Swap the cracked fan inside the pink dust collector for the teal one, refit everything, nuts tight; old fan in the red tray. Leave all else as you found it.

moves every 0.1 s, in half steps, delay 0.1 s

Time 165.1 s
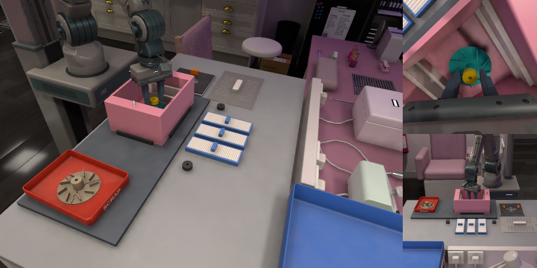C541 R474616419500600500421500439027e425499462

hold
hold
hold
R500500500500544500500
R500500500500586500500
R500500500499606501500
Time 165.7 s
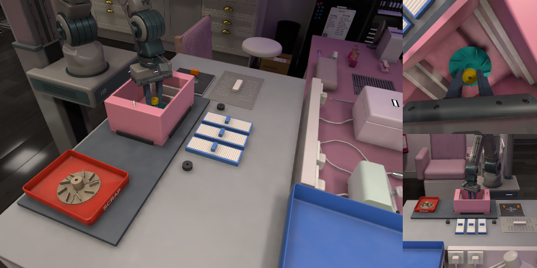C541 R474616419500600500415500448026e425499462

R500500500499608501500
R500500500499608501500
R500500500499608501500
R500500500499608501500
R500500500499608501500
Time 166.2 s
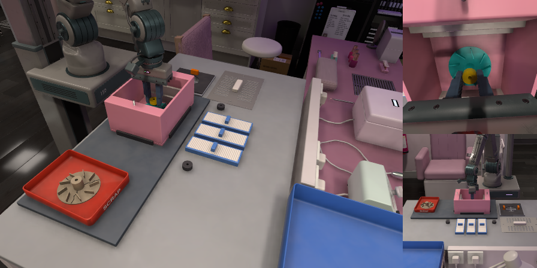C541 R474616419500600500408500540026e428499465

R500500500500608503500e520502519
R500500500500608503500
R500500500500608503500
R499500501500608503500
R499500501500608503500
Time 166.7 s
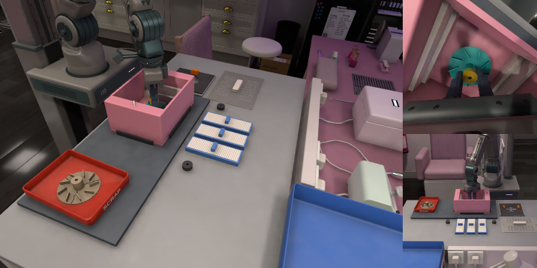C541 R474616419501600500491500600026e433499470

R499500501500608503500
R499500501500608503500
R499502501501608501500
R499502501501608501500
R499502501501608501500e527508523
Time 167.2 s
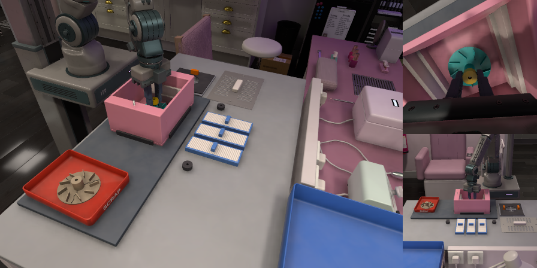C541 R474616418500600500577500563026e437500474

R499502501501608501500
R499502501501608501500
R499502501501608501500
R499502501501602501500
R499500501501566501500
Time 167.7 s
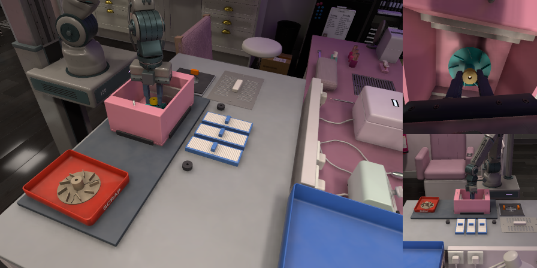C541 R474616418500600499598500481026e442502479

R500500500501526501500
hold
hold
R500502500501538501500
R500502500501578501500
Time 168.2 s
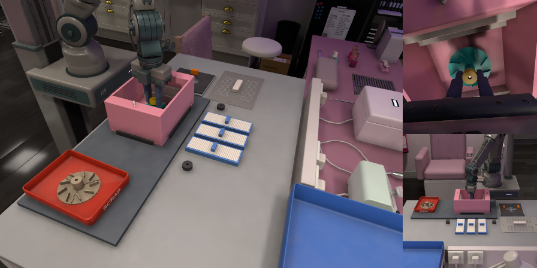C541 R474616418500600500588500453026e444503481

R500502500501596501500
R500502500500590500500
R500500500500560500500
hold
hold
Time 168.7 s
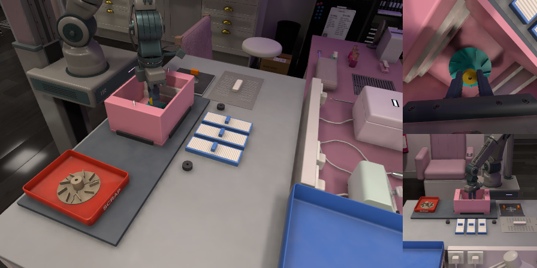C541 R475616419500600500543500410025e449506485

hold
R499500499500510500513
hold
hold
hold
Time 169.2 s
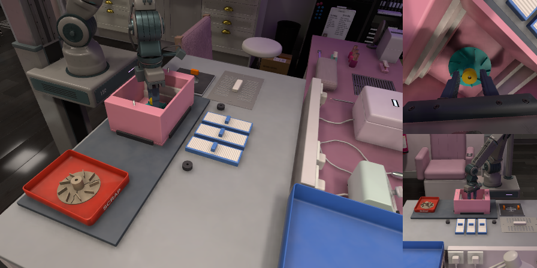C541 R474616418500600500539500408038e449506485

hold
hold
R501478501500500500487e495496511
R501452501501496501500
R500422503500474500500
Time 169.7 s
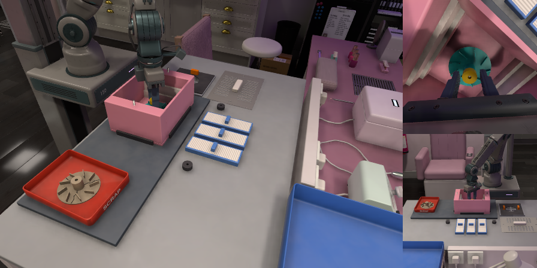C541 R474615418500600500538500407029e449506486

R500396500500450500500
R502412510501436499500
R510444521501432501500
R521470550500432500500
R529488577500434500500
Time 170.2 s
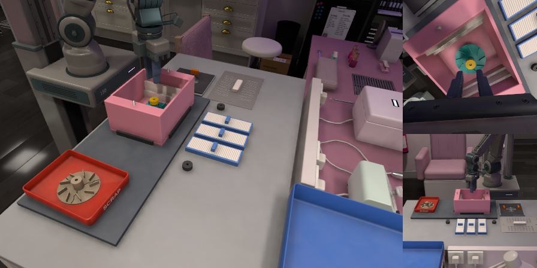C541 R476595422500600500577500436025e431497488

R538498594500434500500
R541500599501434501500
R542500604503432500500
R542504604501434499500
R541518599500434500500
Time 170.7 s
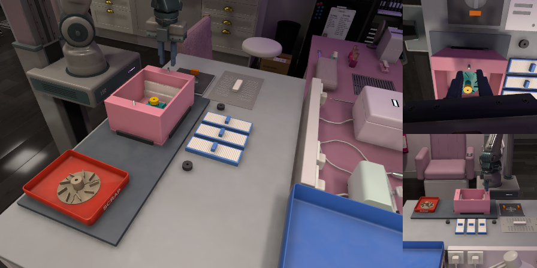C541 R485594444500600500599500485025e423494491

R538534597500434500500
R538546594500434500500
R538552591501434499500
R536554590503434500500e542518534
R535554588501434501500
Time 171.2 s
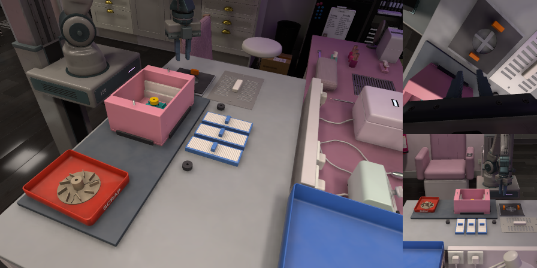C541 R495603469500600499590500544025e427495496

R536552590500434500500
R535548583501434499500
R527540564501434499500
R518528545501438499500
R510514524501460499500
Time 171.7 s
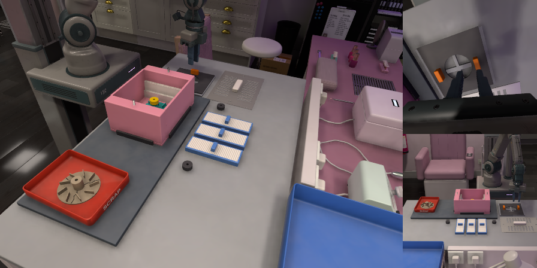C541 R503616491500600500549500587025e438501504

hold
hold
hold
hold
R499518499
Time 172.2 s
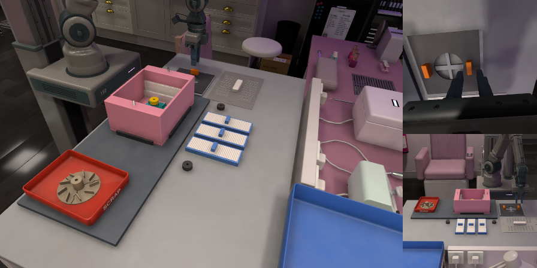C541 R505618494500600500533500594025e439501504

R500534497
R501542499
R500538500
R499532499500502500500
R499524499
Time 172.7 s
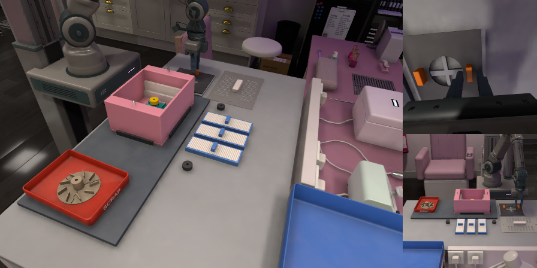C541 R505626494500600500534500594025e444504505

R500514500
hold
hold
R500498500500500500475
hold
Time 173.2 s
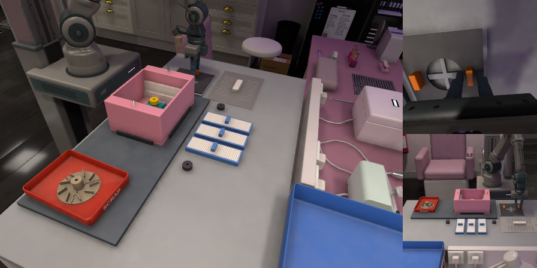C541 R505629494500600500534500594019e446506505

hold
R500500500
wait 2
R499476499
R497448494
R492420482
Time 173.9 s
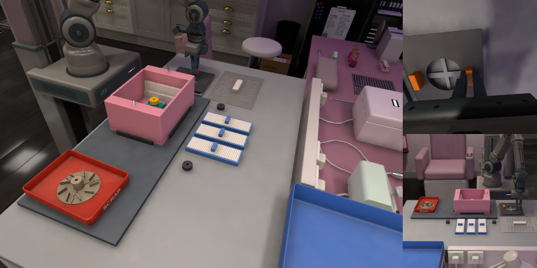C541 R505626494500600500534500594011e445505505

R485406466
R482398455
R480398451
R480406451
R479420450
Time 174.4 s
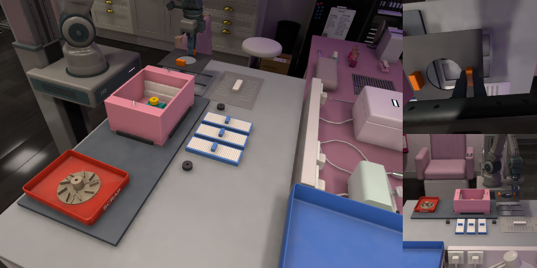C541 R501601484500600500534499594011e429496498

R473448438
R467474422
R462492406
R459496398
R456500395
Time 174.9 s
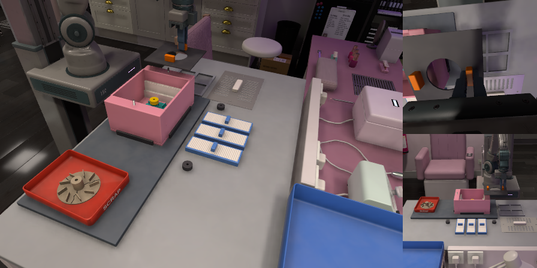C541 R493592464500600501534499594011e419493490

R454500395
R455498396
R458498399e512502490
R465504415
R473514436
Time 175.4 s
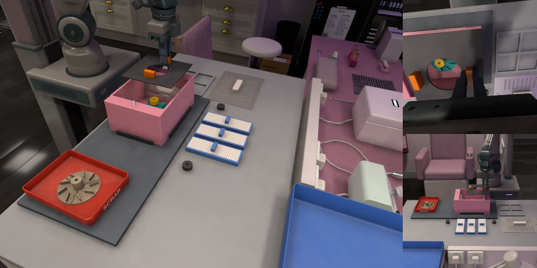C541 R481591437500600501534499594011e419493486

R484526462
R492534482
R498526496
hold
hold
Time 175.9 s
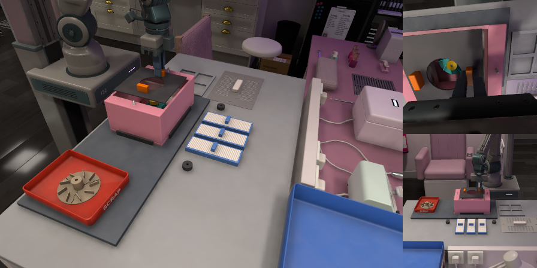C541 R478598430500600500534500594011e425495484

hold
R503502503502500504500
R503506503503500506500
R504510501503500506500
R500510500
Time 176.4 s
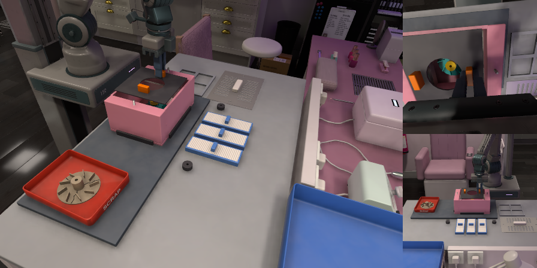C541 R479599431498600502534499594011e426495484

R501508499
R503506500
R503506500499500499500
R500506500498500496500
R500506500497500494500
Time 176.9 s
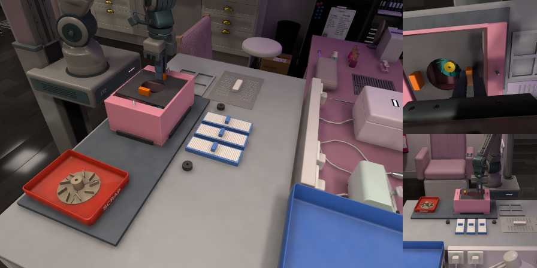C541 R479601431497600501535500594011e429496484

R500504500498500496500
hold
hold
R499510499
R499520499
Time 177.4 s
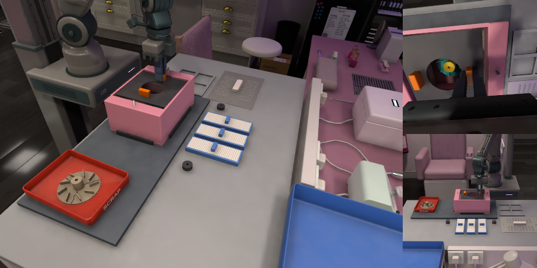C541 R479602431500600501535499594011e428496484

R499528499
R499528499497500500500
R499524499494500500500
R500518500493500502500
R500514500
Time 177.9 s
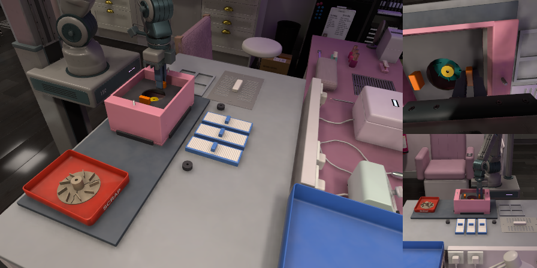C541 R479608430500600499535501594011e431497483

R500512500
R500508500
R502504504
R502504504
R501504501503500500500
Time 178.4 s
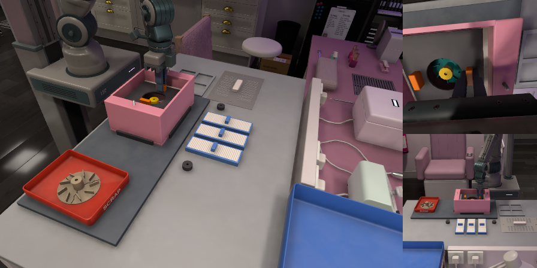C541 R479611431499600497535503594011e433498483

R500504500504498498500
R500502500504498498500
hold
hold
R500510500504500498500
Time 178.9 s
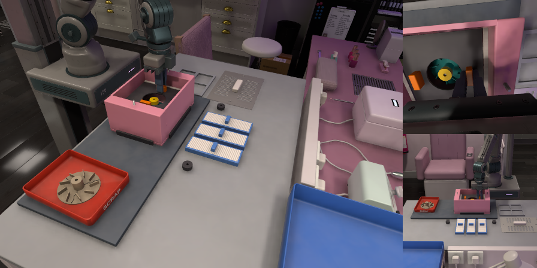C541 R479612431500600500535500594011e434498482

R499520499506498497500
R497526500
R499524501
R500520500
R500514500
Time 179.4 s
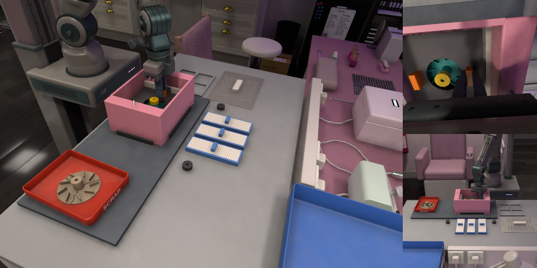C541 R479617431502600502534497594011e437499480

R500508500
hold
R500502500
hold
R500502500506500497514
hold
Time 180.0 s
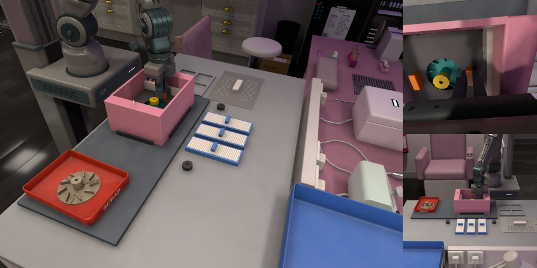C541 R479618430500600501534499594011e438500481

R500502500503500497500
hold
hold
hold
R500476500500500500503
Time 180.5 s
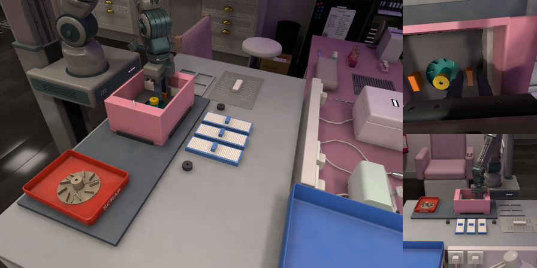C541 R479618430502600502534497594025e438500480

R500446500500496500500
R499416501500478500500
R499404501500458500500
R503414508499448499500
R510436521499446499500
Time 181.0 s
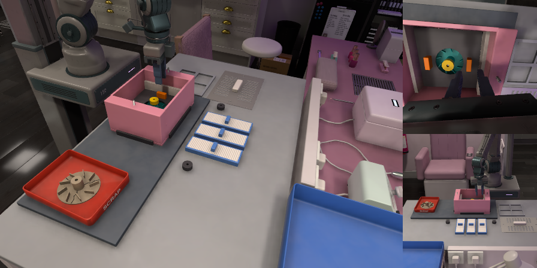C541 R479599431502600502510498599028e424494482

R522466549497446500500
R536486576499444501500
R542500595500446500500
R545506598500446500500
R538528588499446499500
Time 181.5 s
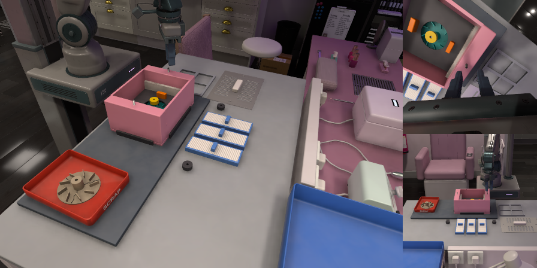C541 R486594448501600502466499594028e419493485

R533552576499446499500
R529572569500446500500e551514521
R530582567500446500500
R528588566500448500500
R527584562500448500500
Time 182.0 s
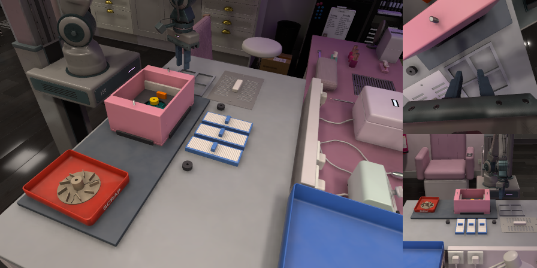C541 R495611468500600501426500567028e429496490

R522568549499446499500
R515546536499450499500
R508524518500468500500
hold
hold
